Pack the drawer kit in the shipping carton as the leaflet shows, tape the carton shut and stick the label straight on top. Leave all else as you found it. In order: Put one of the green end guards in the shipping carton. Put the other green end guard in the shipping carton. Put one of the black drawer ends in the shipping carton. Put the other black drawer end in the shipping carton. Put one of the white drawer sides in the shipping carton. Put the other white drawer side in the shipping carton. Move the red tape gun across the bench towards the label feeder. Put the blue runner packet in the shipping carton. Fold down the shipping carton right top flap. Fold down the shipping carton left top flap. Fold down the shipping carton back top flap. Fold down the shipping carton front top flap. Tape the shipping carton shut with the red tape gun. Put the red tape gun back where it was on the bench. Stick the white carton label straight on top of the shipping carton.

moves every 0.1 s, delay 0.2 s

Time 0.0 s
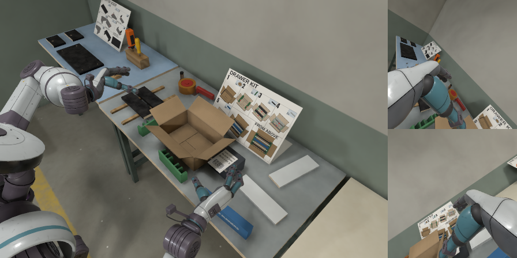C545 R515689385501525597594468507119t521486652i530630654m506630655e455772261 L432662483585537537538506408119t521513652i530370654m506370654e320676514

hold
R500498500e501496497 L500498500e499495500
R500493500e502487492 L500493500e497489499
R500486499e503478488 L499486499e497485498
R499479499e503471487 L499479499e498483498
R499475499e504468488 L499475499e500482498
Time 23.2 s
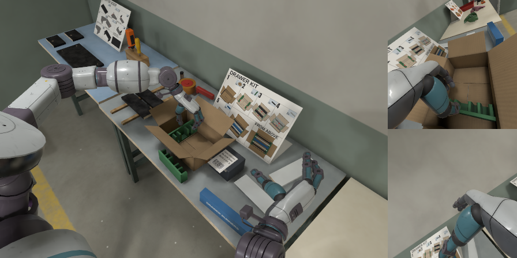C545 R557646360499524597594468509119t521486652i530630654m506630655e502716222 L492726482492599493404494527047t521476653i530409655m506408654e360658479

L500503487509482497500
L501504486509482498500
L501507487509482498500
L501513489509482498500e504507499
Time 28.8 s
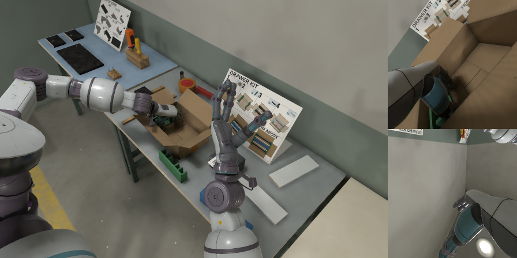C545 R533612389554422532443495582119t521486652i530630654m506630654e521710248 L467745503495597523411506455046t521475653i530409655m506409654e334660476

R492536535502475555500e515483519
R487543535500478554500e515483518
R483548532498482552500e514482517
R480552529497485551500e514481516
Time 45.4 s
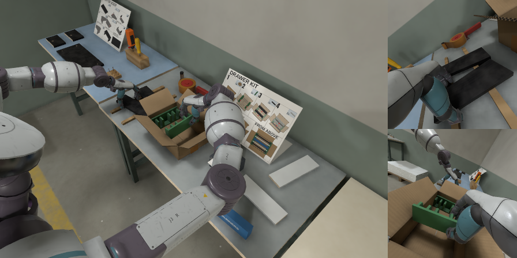C545 R492718485478598499438487577028t521534653i530582654m506582654e517667356 L408745550503600499433501426089t522496653i530387655m506387655e303651466

R501502502498500502500
R500504502498500502500 Lm500500501
R501506502498500502500
R502512502498500502500
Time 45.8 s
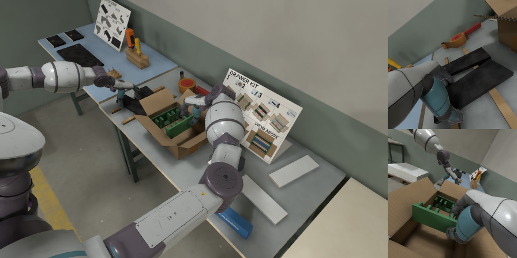C545 R493719485476597496438487577028t521534653i530582654m506582654e515668358 L408745550503600499433501426089t522496653i530387655m506387655e303651466

R502518502
R502525502499500501500
R501530501e492512504
R501533501e491512504
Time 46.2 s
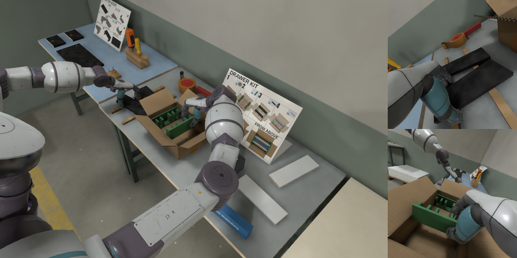C545 R493723485473596494438487578028t521534653i530582654m506582654e512670361 L408745550503600499433501426089t522496653i530387655m506387655e303651466

R500533501e491513504
R500527501e492512504 Lm501500500
R500520501e494509503
R501513500e496505501
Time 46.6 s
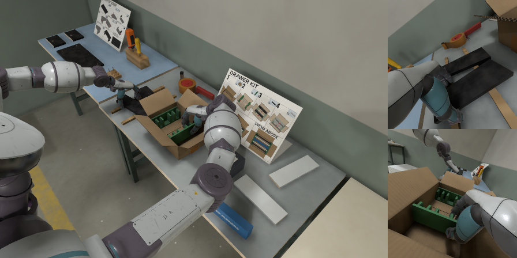C545 R493735485472596493438487578028t521534653i530582654m506582654e508675362 L408745550503600499433501426089t522496653i530387655m506388655e303651466

Re498502501
Lm500501500
hold
R500501501t503523493m501492497 Lm499501500
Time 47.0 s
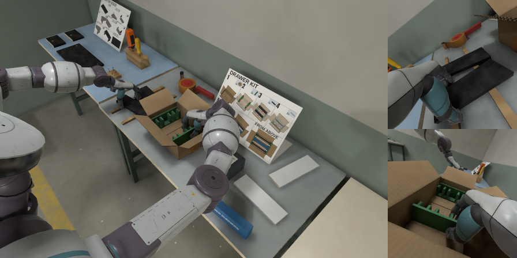C545 R493741486472596494438487578028t521534653i530582654m506582654e507677363 L408745550503600499433501426089t522496653i530387655m506388654e303650466

Rt503518495i499489497m500494498
Rt501506499i500496499m500498499
Rt499500500i500501500m499500500 Lm500501501
Rt500499500m500501500
Ri500501500m500501500
Rt500500499i500501500m500501500
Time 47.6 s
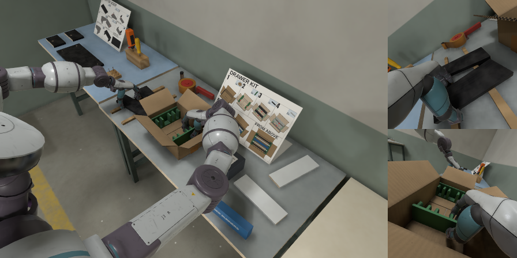C545 R493741486473596494438487578031t521532653i530584654m506583654e506677363 L408745550503600499433501426089t522496653i530387655m505387654e303651466

Rt500498500i500503500m500503500
Rt500493500i500507500m500507500
Rt500492500i500507500 Lm501501501
Rt500495500i500504500
hold
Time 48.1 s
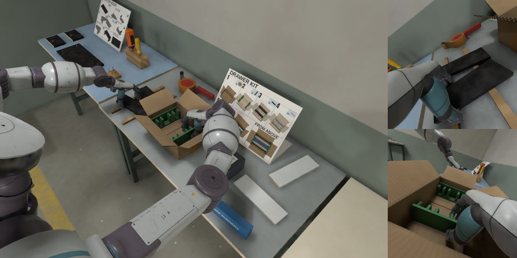C545 R493741486473596494438488578041t521528653i530589654m506589654e506677363 L408745550503600499433501426089t522496653i530387655m505388654e303651466

hold
R500499500
R500488500
R501475501
R501466501500503499500
R499468500499506498500e520483488
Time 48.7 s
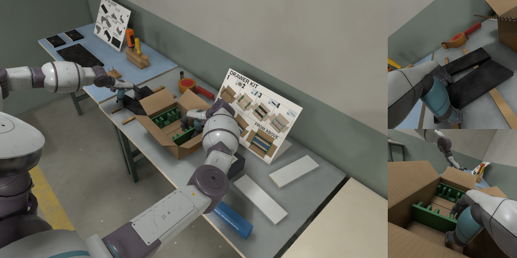C545 R493740485473596493438488578047t521524653i530592654m506591654e507677363 L408745550503600499433501426088t522496653i530387655m506388655e303651466

R498476500499511496500e524483482 Lm500500501
R498484501499515494500e524482480
R495493501499518493500e522482480
R491498502499519493500
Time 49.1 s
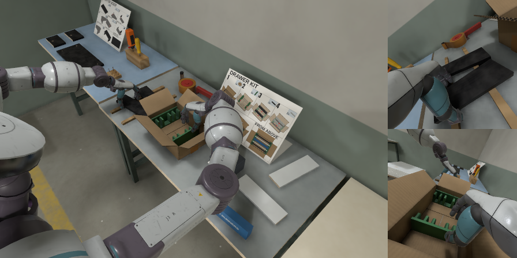C545 R493727486475597495444490583047t521524653i530592654m506591654e514670358 L408745550503600499433501426089t522496653i530387655m506388655e303651466

R488501503499519493500
R487502503499518492500 Lm500501500
R486503503499518492500
R486503504500518492500
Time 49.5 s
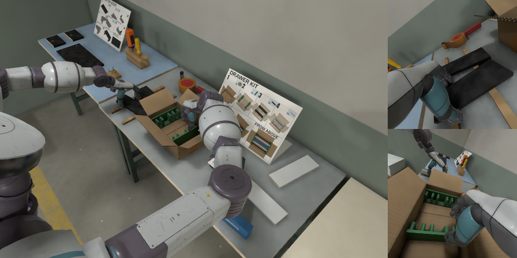C545 R491726486485599498467497594047t521524653i530592654m506591654e521662352 L408745550503600499433501426089t522496653i530387655m506388655e303651466

R487504504499519493500
R487503504499519493500e492473513
R486504504499519492500
R486503504499519492500
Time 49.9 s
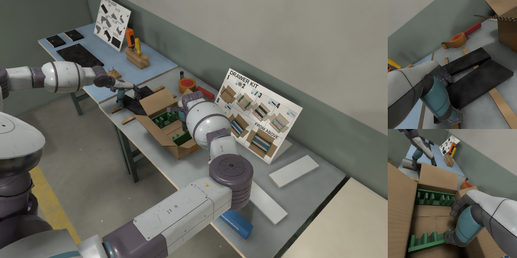C545 R486727488495600499492500600047t521524653i530592654m506591654e522652354 L408745550503600499433501426089t522496653i530387655m506388654e303651466

R486504504498519492500
R488504504498519492500
R488508505498518491500
R489513504498518491500e477516521
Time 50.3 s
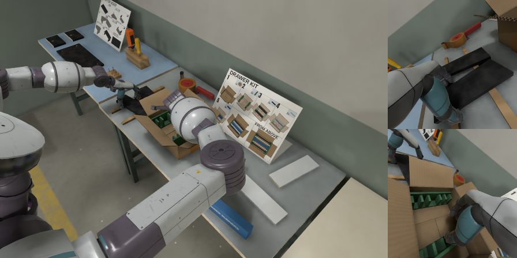C545 R481728489504600498518502598047t521524653i530592654m506591654e517645361 L408745550503600499433501426089t522496653i530387655m506388654e303651466

R491521504498519491500e477535518
R494530502498519492500e476549515
R497535501498518492500e474552513
R499534500499516493500e474550509
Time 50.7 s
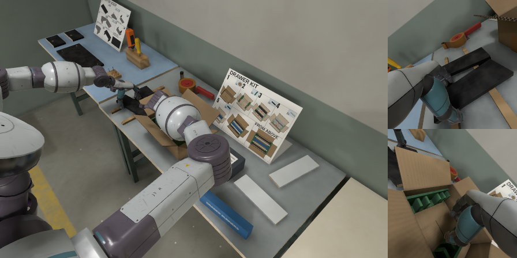C545 R478732490514599493543500591047t521524653i530592654m506591654e508650369 L408745550503600499433501426089t522496653i530387655m506388654e303651466

R504525494499511495500e486542500
R510513488499505497500e500531490
R515506484e511525483
R515503483e513522481 Lm499500501
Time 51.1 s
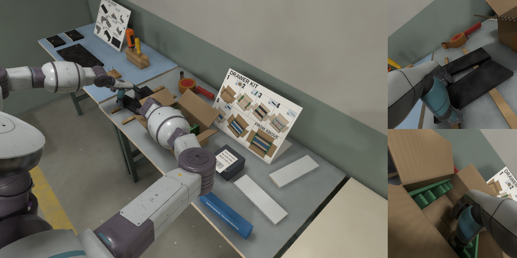C545 R477744490520597488561497580047t521524653i530592654m506591654e500669372 L408745550503600499433501426088t522496653i530387655m506388654e303651466

R514502483e515515482
R514501484
R514502484
R514501484
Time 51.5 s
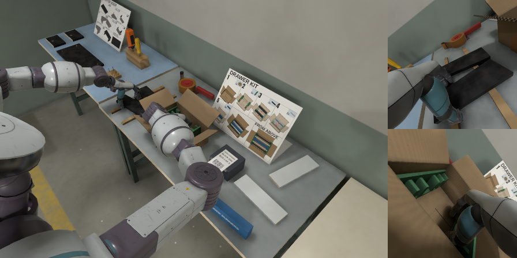C545 R482745484521597488561497579047t521524653i530592654m506591654e505678365 L408745550503600499433501426089t522496653i530387655m505388654e303651466

R514501483
R515501482e516498484
R515501482e516497483 Lm501500500
R517500481e517497482
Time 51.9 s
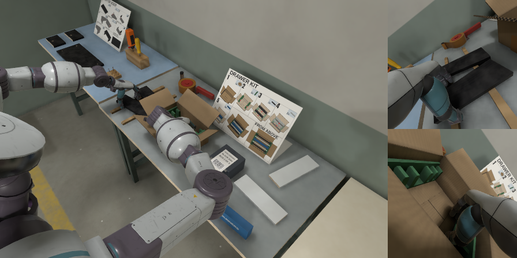C545 R489745476521597488561496579047t521524653i530592654m506591654e511678358 L408745550503600499432501426089t522496653i530387655m505388655e303651466

R516501481e516500482
R516501483e514500483
R510501489e508500490
Lm500501501
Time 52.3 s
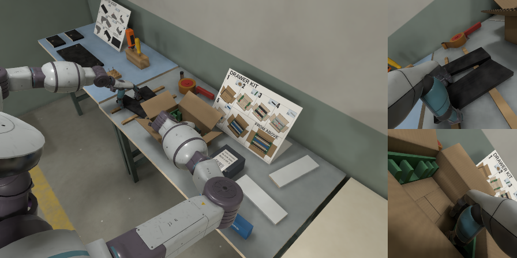C545 R495745468521597488561497579047t521525653i530592654m506591654e518678351 L408745550503600499433501426089t522496653i530387655m506387654e303651466

hold
hold
hold
R495491507 Lt500495500i500504500m500504500
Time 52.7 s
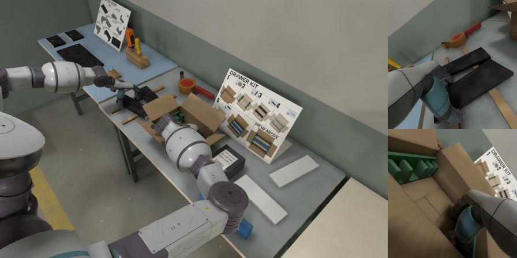C545 R497745465521597487561497579047t521525653i530592654m506591654e520678348 L408745550503600499433501426089t522496653i530387655m506387654e303651466

R490480513 Lt500492500i500507500m500507500
R489463514e496482514 Lt500489500i500510500m500510500
R492453509500501500500e500475511 Lt499500500i500510500m500512500
R496444508501502501500e502472509 Lt500503500i500505500m500512500
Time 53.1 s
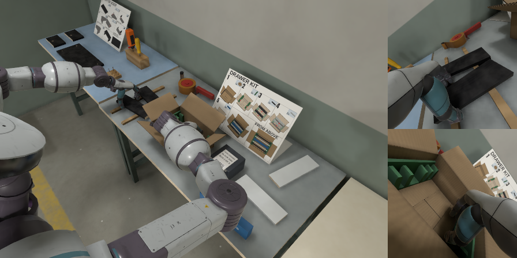C545 R495742468521597487561497579047t521525653i530592654m506591654e519676350 L408745550503600499433501426083t522493653i530391655m506389654e303651466

R496445508502503503500e501474508 Lt500493500m500499500
R496445510502503504500 Lt501476499i500511499m500501500
R496445511502504504500 Lt502463495i500520497m500506499
R496446512503504505500e497477510 Lt503462493i500525496m500510499
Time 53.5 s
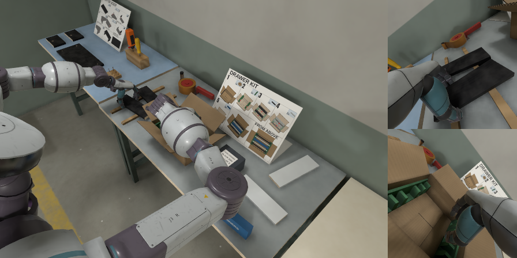C545 R493722471519597488563497577047t521525653i530592654m506591654e519666354 L408745550503600499432501426072t521491653i530398655m506398654e303651466

R495446512503504505500e496475510 L500501500t503462492i500528495m500513498
R496445512503504505500e495474511 L500492500i499529495
R495445512503504505500e494475511 L500480500500500499500
R496446511503505505500e493475511 L499464499504501495500
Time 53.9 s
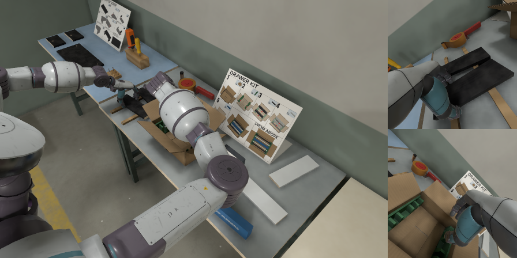C545 R491700476512599492567498574047t521525653i530592654m506591654e518657358 L408745550503600498432501426068t521485653i530398654m506397653e303651466

R495445510503504504500e492475510 L498452498508501491500t504463493i500527496
R495444509503504504500e491474510 L497443497512502489500t503465494i500526496m501511499
R494446509503504504500e489474512 L498441496513502487500t503466494i500525496m501510499
R496456509503504504500e491478509 L498441496514502486500t503467494
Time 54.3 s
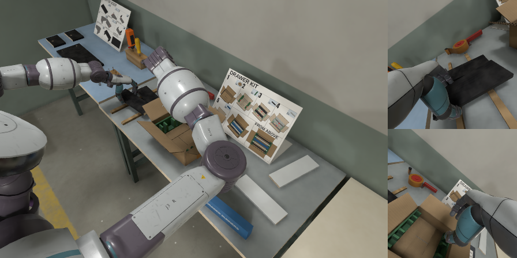C545 R489678481505600495572500569047t521525653i530592654m506591654e515647362 L408733551508600503432508427068t521486653i529398654m505398653e297648463

R498467507502503503500 L499443496514502486500t503468495i500523497
R499483504 L504449493514503486500t503469495m500509499
L510456489513503487500
L514469485511502489500t503470495
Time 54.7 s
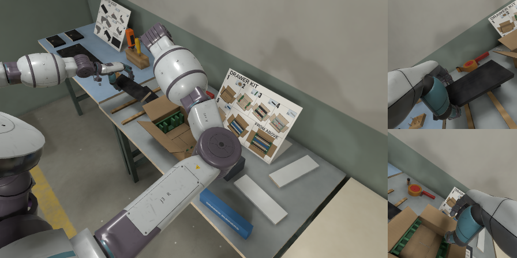C545 R487659484499600499575501566047t521525653i530592654m506591654e512638366 L408710550526594522434534433068t521486653i530398654m506398654e285643455

L516480484508502490500
L517488484507502492500t503469495
R500500500 L516490485507501492500
L518492484507501493500t504467495
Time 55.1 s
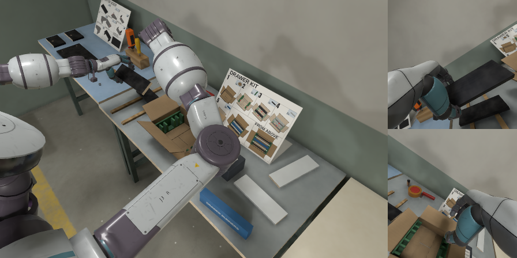C545 R487657484499600499575501566047t521525653i530592654m506591654e511637366 L413695546541584536440554442068t521486653i530398655m506398654e279642450

L520494482507501493500
L523496480507501493500
L524496480507501492500
L530496475509502491500
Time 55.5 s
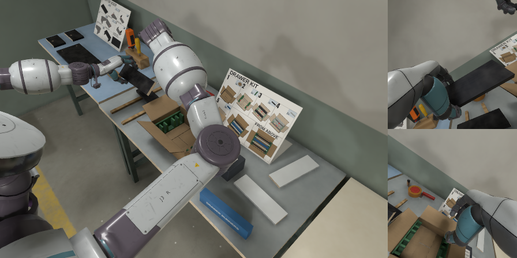C545 R486657484499600499575501566047t521525653i530592654m506591654e511637366 L420691540550575543445566448068t521486653i530398655m506398654e279644450

L537495469512502489500
L544494463513502487500
L546493462514502486500
L547493462514503486500
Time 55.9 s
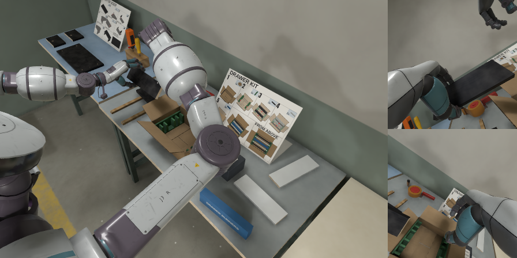C545 R486657484499600499575501566047t521525653i530592654m506591654e511637366 L432688530559563551453578459068t521487653i530398655m506398654e283645453

L546494462514503486500e546499530
L545494462514502486500
L545491462515502486500
L544491462515502487500
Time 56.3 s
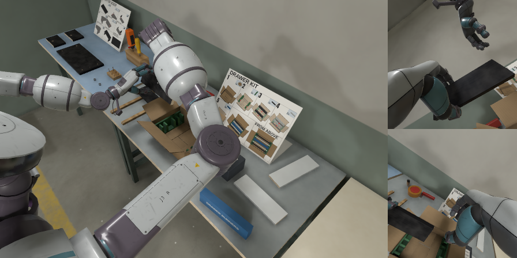C545 R487657484499600499575501566047t521525653i530592654m506591654e511637366 L450685514571539558469592476068t521487653i530399655m506398654e297645463

L543487462515502487500t505466495i499523497m500509499e558509523
L536486466512501488500e552507518
L528488473510501490500e541505513
L516492485506501494500
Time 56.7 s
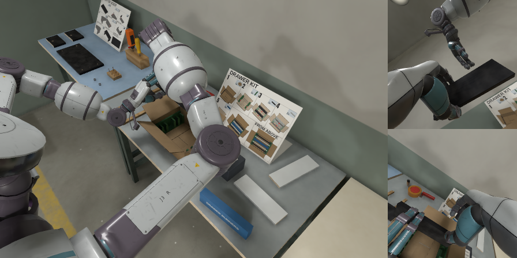C545 R487658484499600499575501566047t521525653i530592654m506591654e511637366 L468680499578513562487599496068t521487653i530399655m506398654e319648473

L506497494
L500499499t504465494
Li499524497
hold
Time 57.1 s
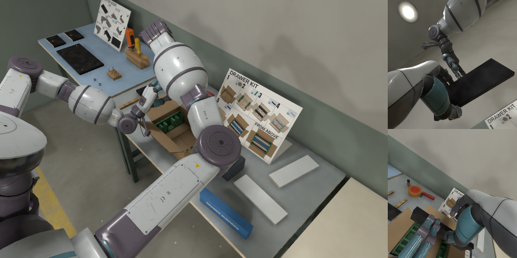C545 R487658484499600499575501566047t521525653i530592654m506591654e511637366 L475676491579500561496600505068t522487653i530399655m506399654e331649477

hold
Li499524496
hold
R500499499
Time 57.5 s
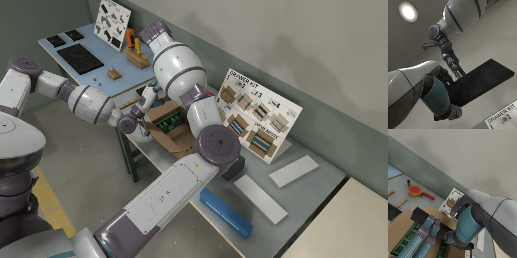C545 R487657484499600499575501566047t521525653i530592654m506591654e511637366 L475676491579500561496600505068t522487653i530399655m506399654e331649477

hold
hold
hold
R500513498502502502500t500503500i500498500m500498500
R499524496503503503500t500507500i500494500m500494500
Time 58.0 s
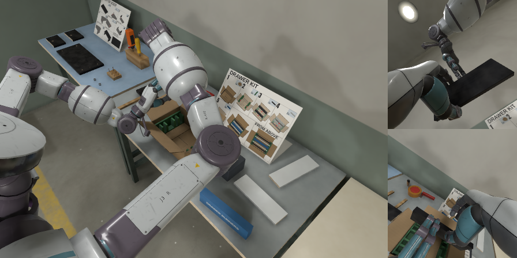C545 R487657484499600499575501566047t521525653i530592654m506591654e512637366 L475676491579500561496600505068t522487653i530399655m506399654e331649477

R500531495502503503500t500510500i500491500m500491500
R499523498t500511500i500490500m500490500
R499514499t500510500i500490500m500489500e502506497
R499505500t500509500i500489500m500489500
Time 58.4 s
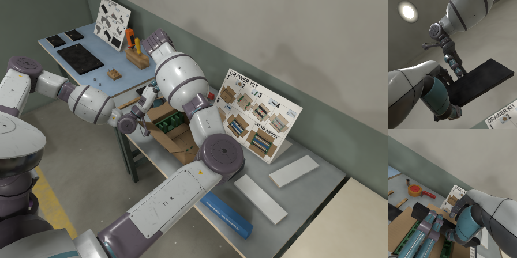C545 R487666483496600502578502563031t521533653i530584654m506584654e514644364 L475676491579500561496600505068t522487653i530399655m506399654e331649477

Rt500508500i500493500m500495500
Rt500497500i500495500m500496500
Rt501505498i500497499m500498499
Rt502519494i499489496m501493497
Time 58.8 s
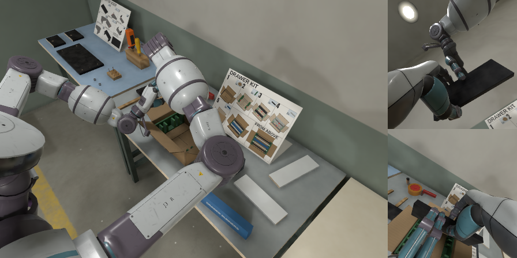C545 R486668483496600502578502563013t521540654i530574655m506574655e514645364 L475676491579500561496600505068t522487653i530399655m506399654e331649477

Rt503532488i499483493m501491496
Rt504533487i499481492m501490495
Ri500480492m500489495
Rt503531488i500481492
R500500500t503529489
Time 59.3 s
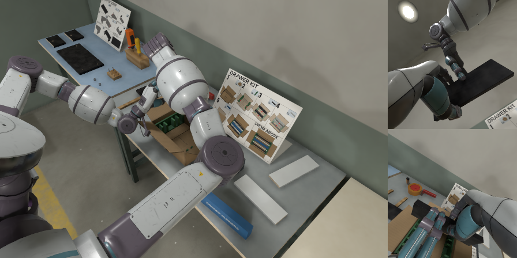C545 R486668483496600502578502563010t522542653i529572654m506573654e514645364 L475676491579500561496600505068t522487653i530399655m506399654e331649477

Rt503528489i499483493m501490496
Rt503527490 Lt503465494
Rt503526490i500484494m501491496
Rt503525491m500491496
Ri499485494
Rt502524491
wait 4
Lt501482498i500512499m500504499
Lt499500500i500501500m500501500
Lt500501500i500499500m500499500
R499499500
Lt500499500i500499500m500499500
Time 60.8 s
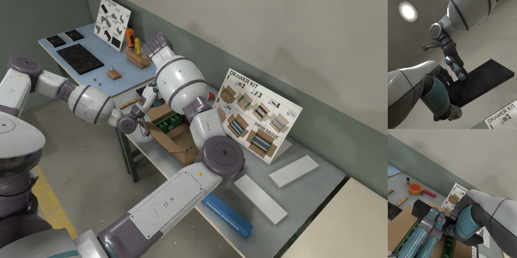C545 R486669483496600502578502563010t521542653i529572654m506573654e514645364 L475676491579500561496600505071t521489653i530398655m506398654e331649477

Lt501500500i500499500m500498500
Lt500504500i500495500m500495500
Lt500507500i500491500m500492500
Lt500508500m500492500
Lt500504500
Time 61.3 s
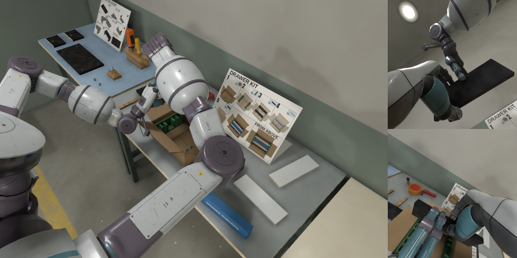C545 R486668483496600502578502563010t521542653i529572654m506573654e514645364 L475676491579500561496600505075t522491653i530396655m506395654e331649477

Lt500501500
Lt500499500
L493500500
L479499502
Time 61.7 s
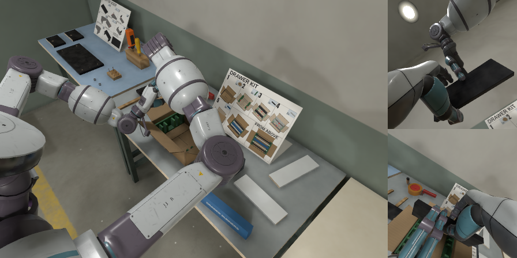C545 R486668483496600502578502563010t521542653i529572654m506573654e514645364 L475676491579500561496600505089t521497653i530388655m506388654e331649477

L466498509
L458496521
L462487527497500503500
L474474523492499509500
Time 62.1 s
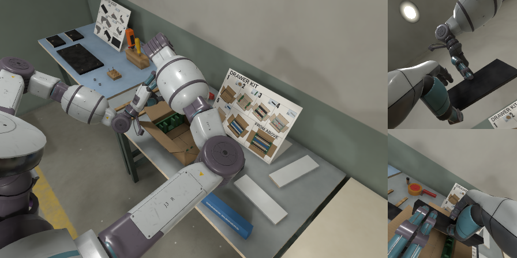C545 R486669483496600502578502563010t521542653i529572654m506573654e514645364 L466675493579500561496600505089t521497653i530388655m506388654e323649475

L485475518489499512500
L488494519487500514500
L488516525487500515500
L487527530486500515500
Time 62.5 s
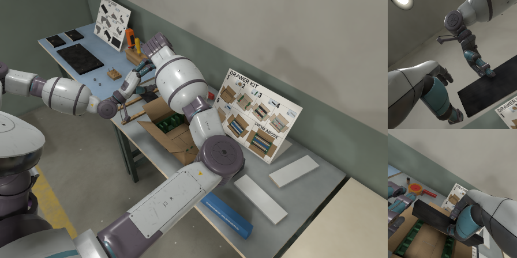C545 R486668483496600502578502563010t521542653i529572654m506573654e514645364 L457668503577516561484599495089t521497653i530388655m506387654e304645467

R500500501 L486532533486500514500
L485533533486499514500
L486532532487499515500
Rt501523492 L487531532487500515500
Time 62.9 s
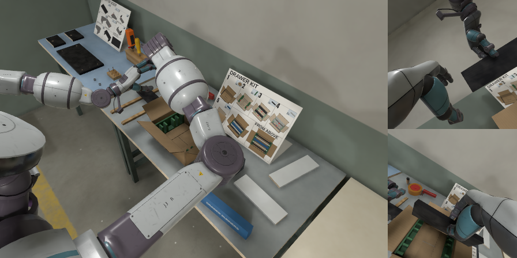C545 R486669483496600502578502563010t521542653i529572654m506573654e514645364 L451680515572542556465591477089t521497653i530388655m506387654e296644462

L487532533486500515500
L486533533486499515500e503494504
L487532533487499515500
L487531533487499515500
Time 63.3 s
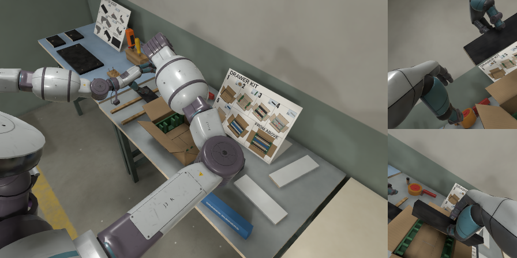C545 R486668483496600502578502563010t521542653i529572654m506573654e514645364 L446694528560565546448576462089t521497653i530388655m506387654e294644461

L488532531487500514500
L490528528488500512500
L491526526489499512500
L493520521492499510500
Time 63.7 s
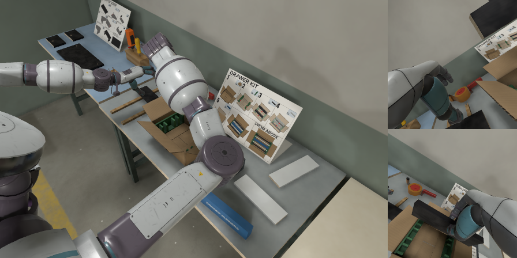C545 R486668483496600502578502563010t521542653i529572654m506573654e514645364 L441708540546582534434557450089t521497653i530388655m506387654e298641464

L495515516494499507500
L495513512495499506500
L496511512495499506500
L496510512496499506500
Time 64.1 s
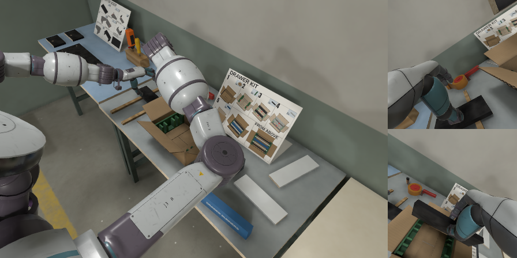C545 R486669483496600502578502563010t521542653i529572654m506573654e514645364 L437716548535590525429543444089t521497653i530388655m506387654e307633468

L496512512496499505500
L496511512496500505500
L495511512496500505500
L495510512496499505500
